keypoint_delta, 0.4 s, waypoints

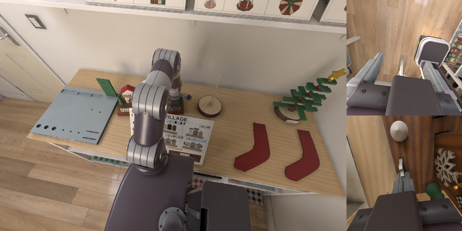R 5 774 527, -2 100 1, -4 -1 100, 5. L -432 628 -452, 0 100 0, 17 0 98, 94. Base. Head -80 59. Camera 836, 0 86 52, 100 0 0

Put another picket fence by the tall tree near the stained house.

R502501501499499505499499495 L501499501 B500500500
